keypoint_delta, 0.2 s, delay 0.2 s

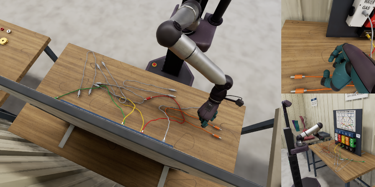R 361 872 175, 27 91 -33, -77 -1 -64, 13, tips 17 27 106, 17 67 108, 7 43 74, -10 40 66, -21 39 60. Base. Camera 998, 0 93 37, 100 0 0

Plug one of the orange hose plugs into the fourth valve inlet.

R543573497526495537540496514t500499500i500500500m500500499r500500500l500500500 B500500500
